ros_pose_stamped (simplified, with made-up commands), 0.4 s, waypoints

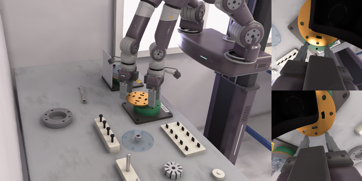R 484 -4 917, 2 -2 -100, 71 70 0, 57. L 392 89 915, -1 2 -100, -71 -70 -1, 57. Base. Camera 925 1008 1527, -38 -79 -47, -91 41 6
right_pose: {position: {x: 0.4842, y: -0.0044, z: 0.9167}, orientation: {x: 0.388, y: 0.922, z: -0.007, w: 0.012}}
right_gripper: {position: 0.0569}
left_pose: {position: {x: 0.3922, y: 0.0895, z: 0.9155}, orientation: {x: -0.922, y: 0.387, z: 0.011, w: 0.008}}
left_gripper: {position: 0.0569}
base: {forward: 0.0000, left: 0.0000, turn_left: 0.000}

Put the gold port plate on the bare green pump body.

right_pose: {position: {x: 0.4796, y: -0.0009, z: 0.9176}, orientation: {x: 0.387, y: 0.922, z: -0.002, w: 0.002}}
right_gripper: {position: 0.0560}
left_pose: {position: {x: 0.3995, y: 0.0836, z: 0.9189}, orientation: {x: -0.920, y: 0.391, z: -0.004, w: 0.005}}
left_gripper: {position: 0.0560}
base: {forward: -0.0319, left: 0.0227, turn_left: 0.000}
